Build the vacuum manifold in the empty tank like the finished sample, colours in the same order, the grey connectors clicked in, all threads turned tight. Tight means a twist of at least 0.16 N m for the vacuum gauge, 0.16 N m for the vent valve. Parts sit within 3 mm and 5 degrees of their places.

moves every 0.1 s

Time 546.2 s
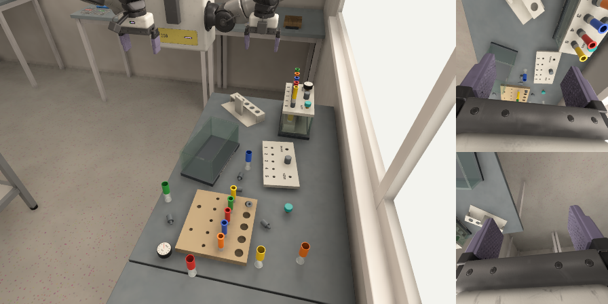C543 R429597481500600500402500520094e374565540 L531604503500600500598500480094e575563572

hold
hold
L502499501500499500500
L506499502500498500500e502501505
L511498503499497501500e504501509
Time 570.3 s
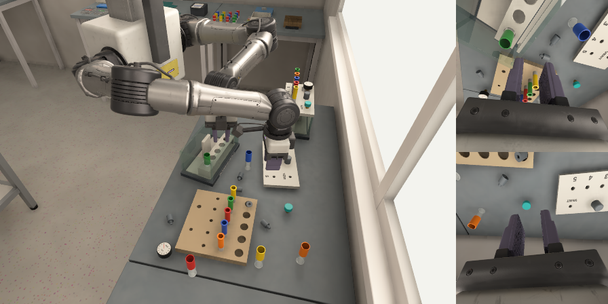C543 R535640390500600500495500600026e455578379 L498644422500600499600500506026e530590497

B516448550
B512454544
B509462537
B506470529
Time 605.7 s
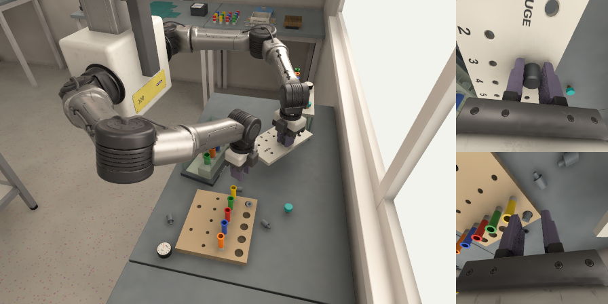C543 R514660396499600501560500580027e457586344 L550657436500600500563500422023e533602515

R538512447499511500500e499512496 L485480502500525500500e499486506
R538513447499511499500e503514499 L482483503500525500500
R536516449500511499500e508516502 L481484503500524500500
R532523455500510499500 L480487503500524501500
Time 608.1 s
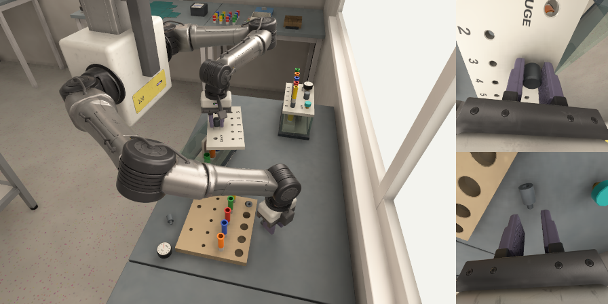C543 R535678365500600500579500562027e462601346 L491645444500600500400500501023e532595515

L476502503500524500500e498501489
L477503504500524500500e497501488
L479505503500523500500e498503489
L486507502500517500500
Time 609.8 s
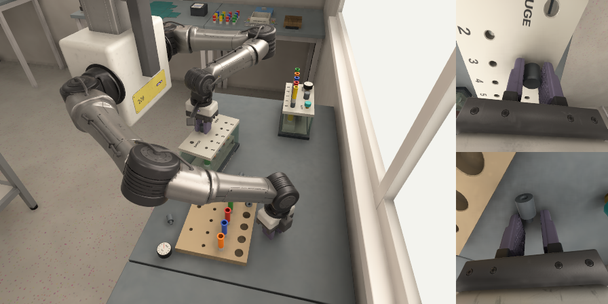C543 R536685365500600500579500562021e464605347 L480653445500600500409500541023e531600508

L501504500
L500503500
L500502500
hold
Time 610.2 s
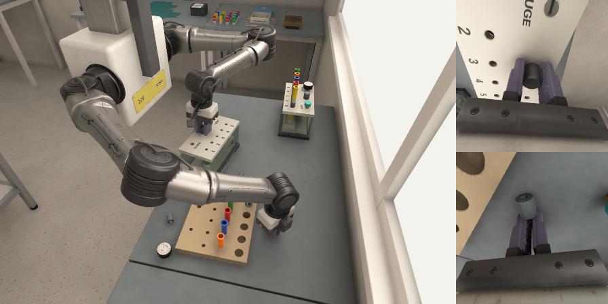C543 R535686365500600500579500562007e464605347 L480654445500600500409500541023e532601508

hold
L500501500500500500511
hold
hold
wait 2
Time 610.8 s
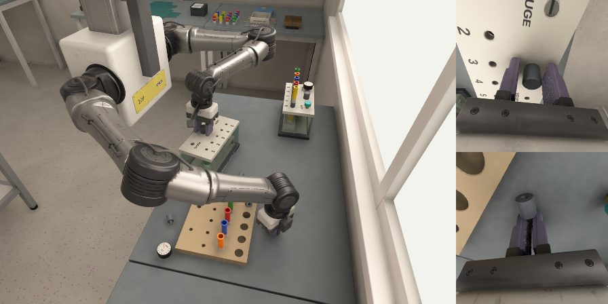C543 R535686365500600500579500562007e464605347 L480655445500600500409500541034e532601508

hold
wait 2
R498489503 L500487500
R495478508502501500500 L501475499
R487468521508503503500 L506471494499498500500
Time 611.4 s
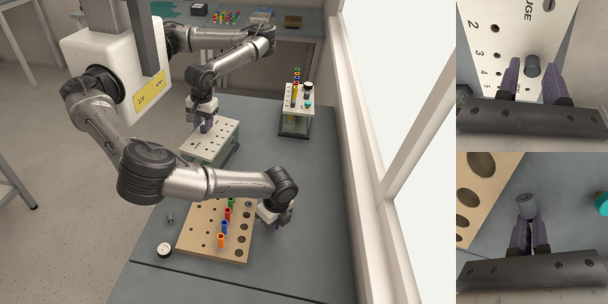C543 R534679368499600502579499561007e462603346 L481648445500600500409500541034e531598508

R478464534515506506500 L510474488497496499497
R471464543520508509500e483488489 L513480483491488498500
R468465546523509511500e484491490 L515486480485479496500
R468465548524509513500e484497490 L517489478481475497500
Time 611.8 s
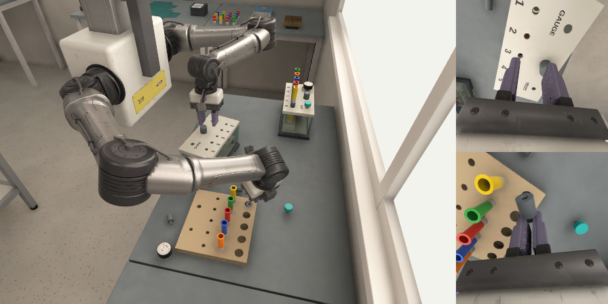C543 R521664386488594531586494550007e455597341 L487640437506599485402509518031e531593510

R468464548524509513500e486501491 L518490478479475498500
R469465546523508514500 L518491478479475500500
R471467543521507513500 L517492478479476502500
R478475533516505511500 L517492477478476504500
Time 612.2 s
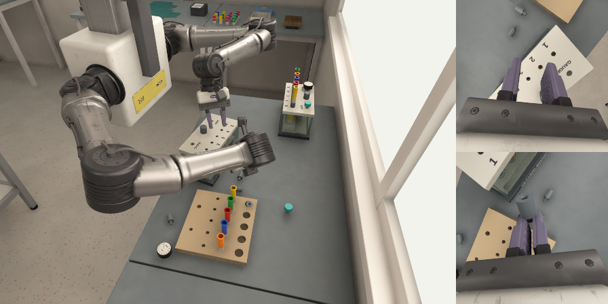C543 R508650404477577560592498539007e450598338 L494636428515590459402507479031e532595514

R485483522511504508500 L517493477477477505500
R493491512507502504500 L517496478477479506500
L515499479478481507500
L511502482483486506500
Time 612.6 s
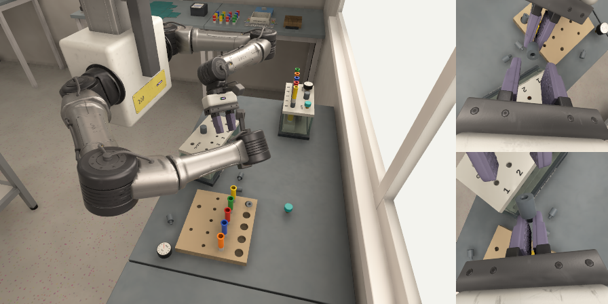C543 R506647409474571566593500536007e448599337 L501635419524575438413487452031e533605517

R500500500 L507505487489491504500
hold
L500502499498499500500
R500500500 L500500500
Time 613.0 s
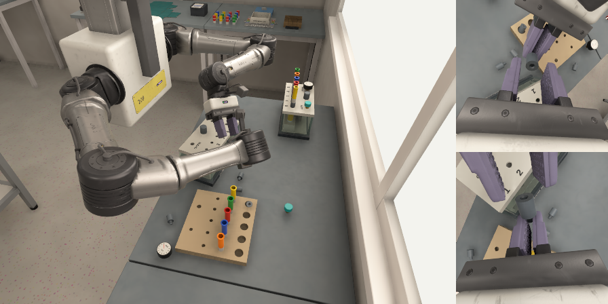C543 R506647409474571566593500536007e448599337 L502636416526571434417482448031e533610516

hold
L500501499
L502505495
L503510491501499500500
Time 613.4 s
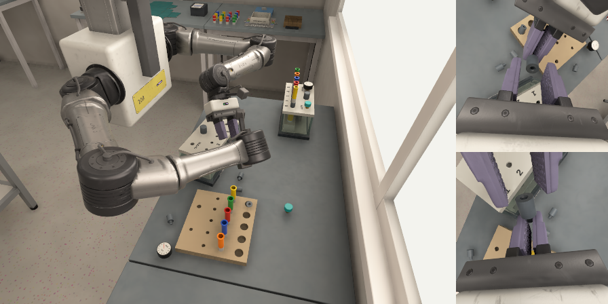C543 R506647409474571566593500536007e448599337 L503637415526571434417482448031e533610516

L504512490
L503510490
L502506495
L501502498
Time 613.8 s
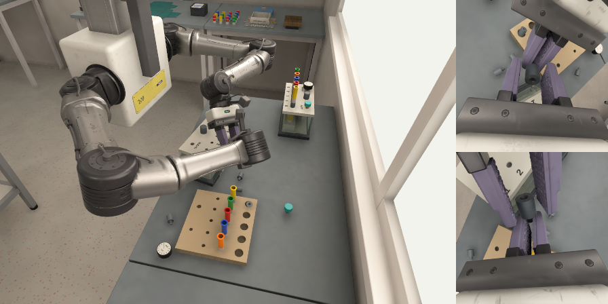C543 R505647408474571566593500536007e448599337 L504641412526571435417482447031e533613513

hold
L500500500500500500469
hold
hold
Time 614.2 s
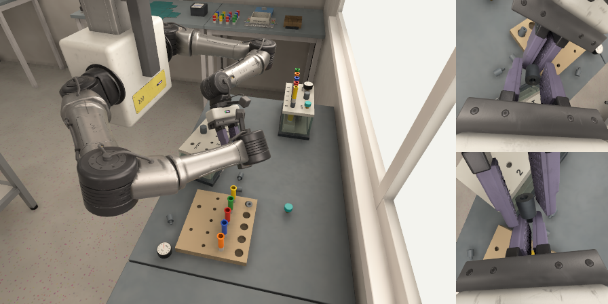C543 R506647408475571566593500536007e448599337 L504641412526571435417482447023e533613513

hold
hold
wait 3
R500500500500500501517
hold
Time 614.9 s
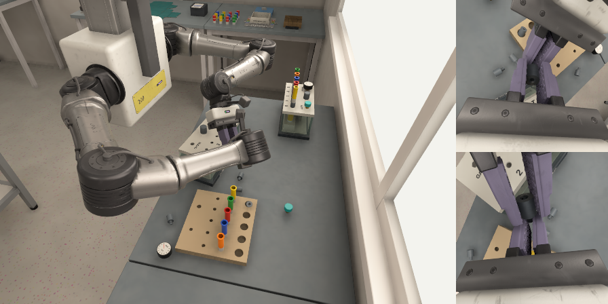C543 R506647409474571566593500536007e448599337 L504641411526571435417482447018e533613513

L500500500500500499500
hold
hold
hold
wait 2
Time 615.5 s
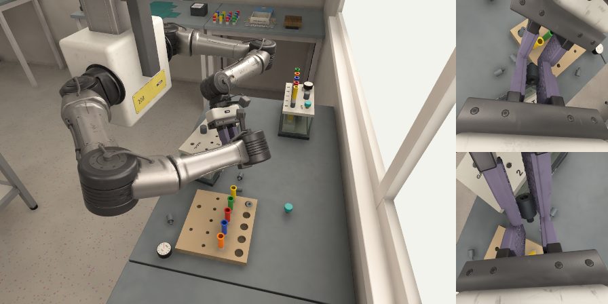C543 R506647409474570566593500536024e449599337 L504641412527571435417483447018e532613513

R502493493 L497493507
R506488487500499499500 L493487513
R515492483499498497500 L488490515504500502500
R521501482497495494518 L483498513510499505500
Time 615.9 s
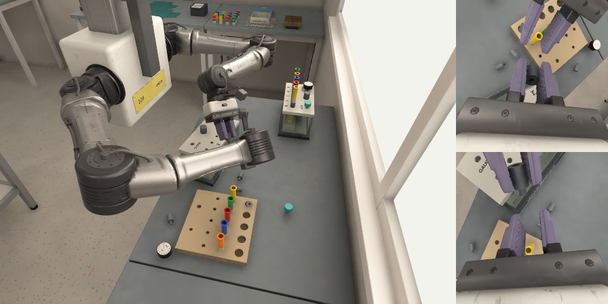C543 R509643404475571565593499538024e449598337 L501638416526572436417483447018e533610514

R526510483494489488500 L479504510517497509500
R528516484492483482500 L477509508523496512500
R530520485491480480500 L476512508526496513500
R530522486490479481500e519500513 L477514508526496512500
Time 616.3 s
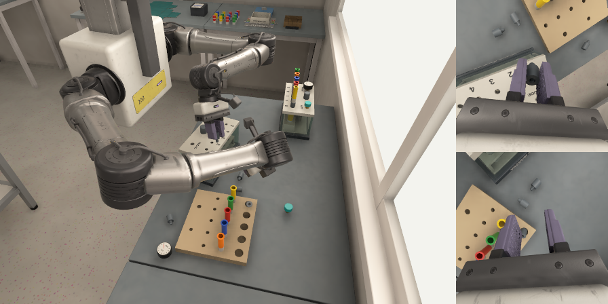C543 R521649397479582553580483558040e456599341 L492641420515591462422487438018e531605504

R529522486489478482500 L480516507526496511500
R529521486489477483500 L484517506525496510500
R530522486488476484500 L490516505518497508500
R530521486488475485500 L495513503511498505500
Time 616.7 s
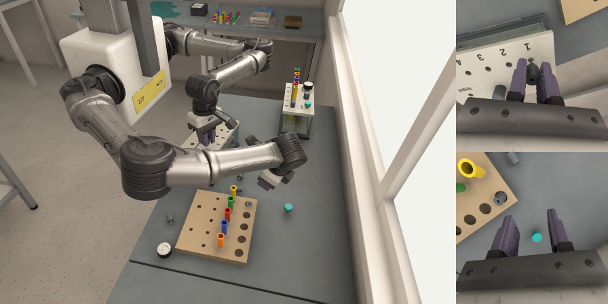C543 R533659391487594533550478584042e464600348 L485648422501600496427498432018e527606494

R529522487487475487500 L499508502
R528523487486475489500
R526523488486475490500 L500500500500500500500
R523524489487477492500
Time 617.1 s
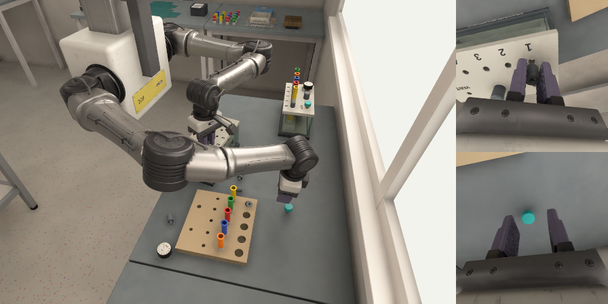C543 R545668386495599511513490599042e472603355 L484650423500600500428500431018e527607492

R515522493490482494500
R507517496494489496500
R502509498497495498500
hold
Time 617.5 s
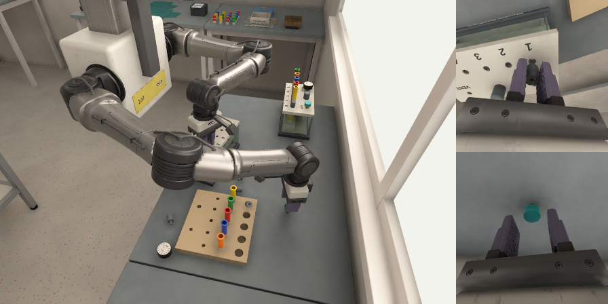C543 R549675383500600500494500600042e475606358 L484650423499600500428500431018e527607492

hold
hold
R500507501 L500502500
R500514501 L501505500500498500500
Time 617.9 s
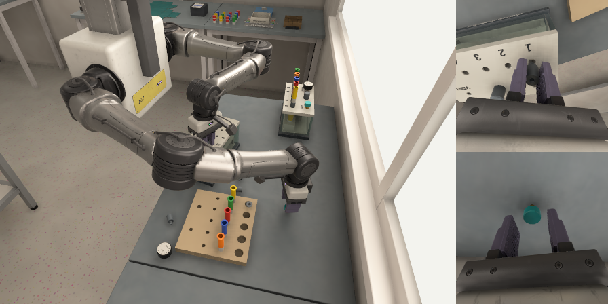C543 R550677384500600500494500600042e475607359 L484650422500600500428500431018e527607493

R500516501 L501505500501492500500
R500513500500500500478 L500504500500485500500
R500508500 L499504500500481500500
L500504500500480500500
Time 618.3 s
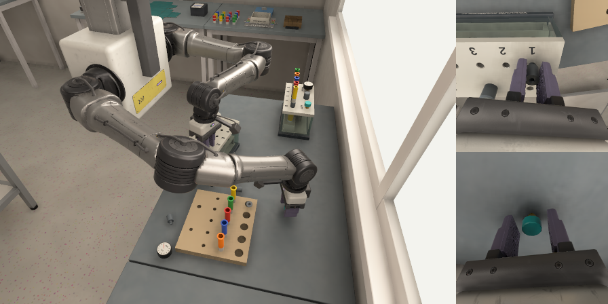C543 R550682384500600500494500600038e476610359 L484652423499600501445500416018e527608493

L500503500500481500500
L501503500500481500500
L501504500500481500500
L501505500500482500500
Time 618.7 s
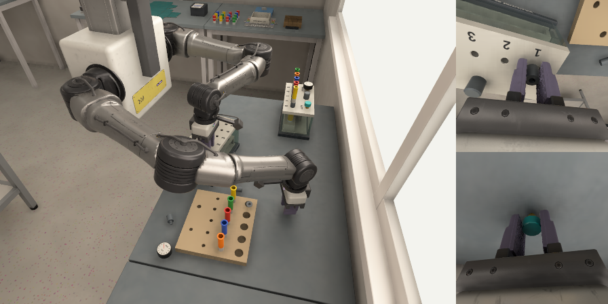C543 R550682384500600500494500600024e476610360 L485653423499600500471500404018e527609493

L500502500500489500500
L500500500500496500500
hold
hold
L500503500
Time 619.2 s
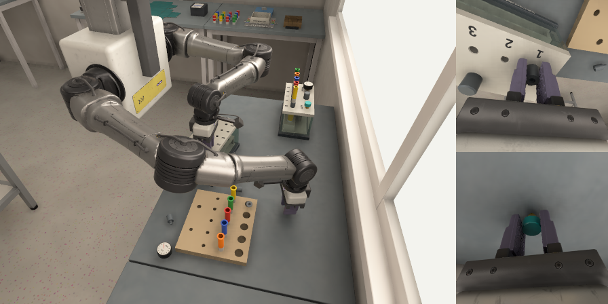C543 R550682384500600500494500600024e476610359 L485653423499600500478500403018e527610493

L500507500
L500510500
L500513500
L500516500
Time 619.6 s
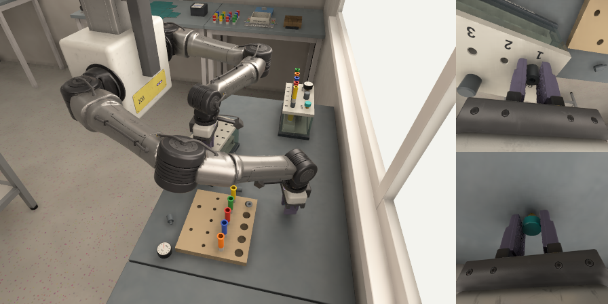C543 R550681384500600500494500600024e476610360 L485654423499600500477500403018e527610493

R499500500 L500517500
L500518500
L500517500
L500512500
L500506500
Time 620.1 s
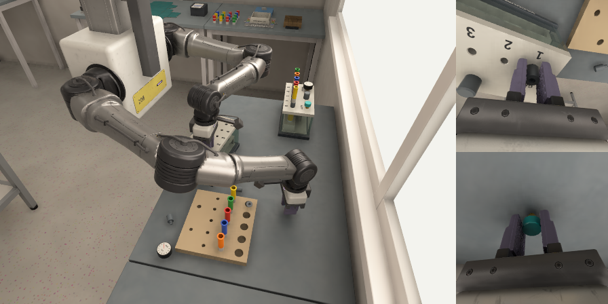C543 R550682384500600500494500600024e476610359 L485654423499600500477500403018e527610493

L500502500
L500499500
hold
hold
L500499500500500500510
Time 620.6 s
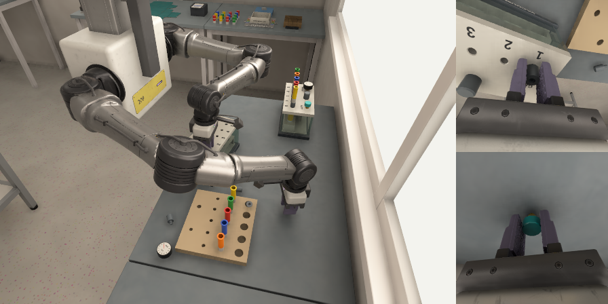C543 R549681384500600500494500600024e476610359 L485654422499600500477500403018e527610493

L500499500500500500508
hold
hold
hold
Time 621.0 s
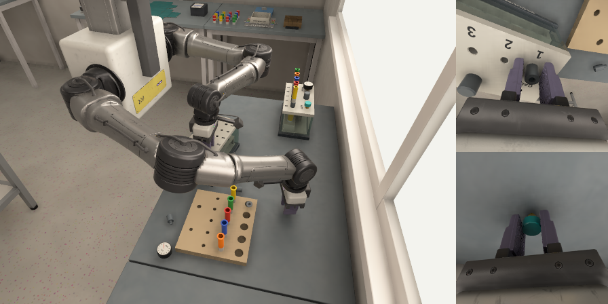C543 R549681384500600500494500600024e476610359 L485654423499600500478500403026e527610493

hold
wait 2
L500490500
L501479501
L508476505
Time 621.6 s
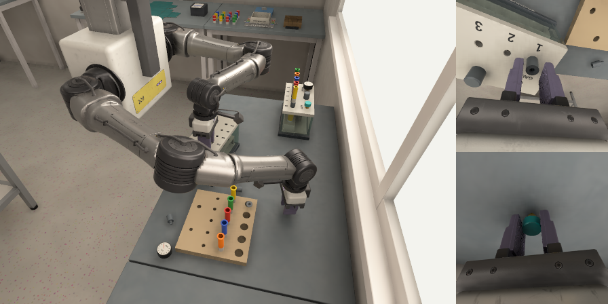C543 R549681384500600500494500600024e476610359 L485648423499600500477500403026e527608493

R500498500500499500500 L516478511e506485515
R500491501500495500500 L530482520e511486530
R499480502500489500500e499487497 L542487528
R496469505500481500500e496480495 L549491533
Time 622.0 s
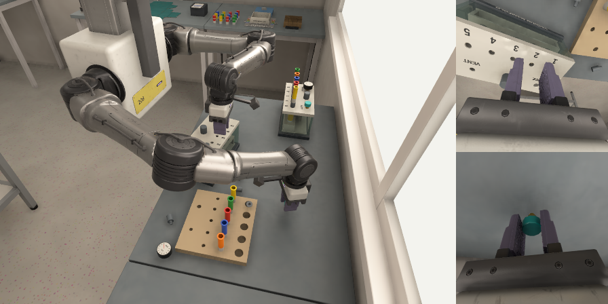C543 R549676384500600500482500598024e475607359 L499641433499600500477500403026e531602505

R493461510500474500500e494476494 L551492534
R486463517500471500500 L551494534
R480467525500470500500 L550494533
R476473530500469501500 L550493533
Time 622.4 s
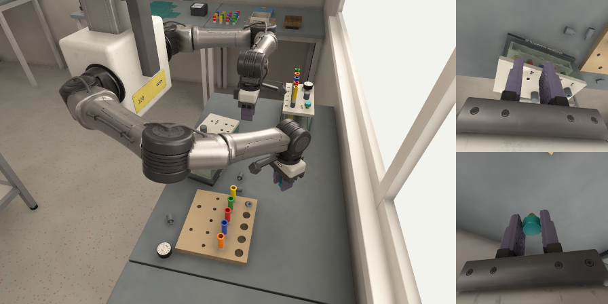C543 R542660393501600500442501582024e472598355 L521638447499600500477499403026e534602525

R475479533500469501500 L550494534
R473484535500470501500 L549494533
R472488537500470501500 L546494531500500499500
R471491537500469500500 L535495524
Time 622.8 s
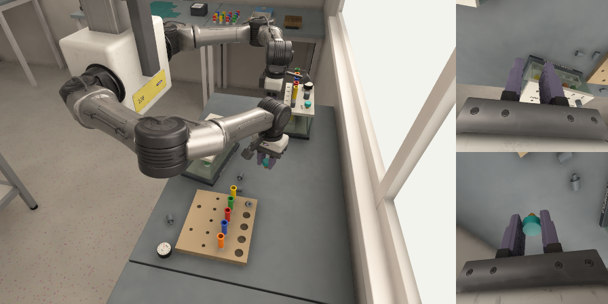C543 R530654408500600499412501548024e470593354 L541635461499600500478500403026e534602541

R471493537501469500500e502492504 L523497516
R471494537501470501500 L511499507
R471493537500470501500
R471493538500469500500
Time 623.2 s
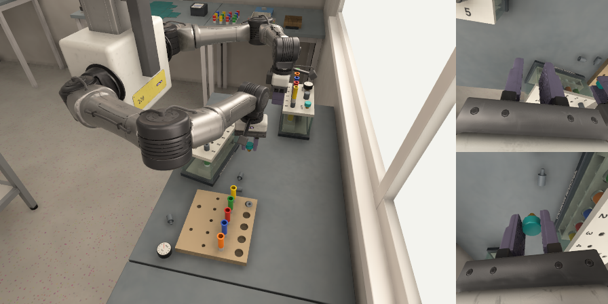C543 R518651423500600500400500504024e472590357 L545635464500600500477500403026e533602544

R471493537500469500500
R471493537500470501500
R472493537500470501500
R472494537500470501500e514493521
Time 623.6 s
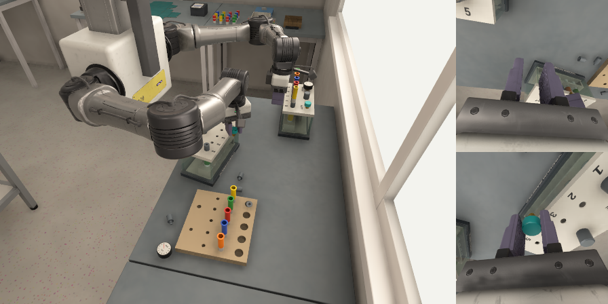C543 R505648439500600500409500459024e476588363 L545635464500600500477500403026e533602544

R472494537500470500500e514492522
R471495537501470500500e515495525
R471496537501470500500
R474499534500472501500
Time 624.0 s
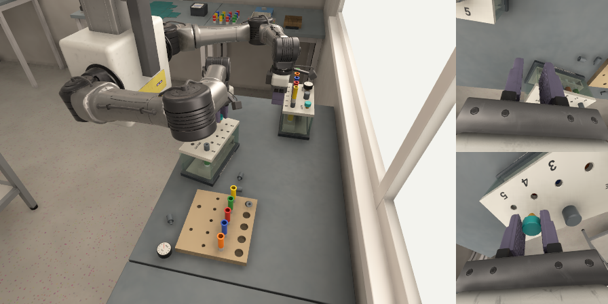C543 R492646455500600500436500423024e482585373 L545635464500600500477500403026e533602544

R477502530500475501500
R485506520500482500500
R492509510500490500500
R497507503500496500500
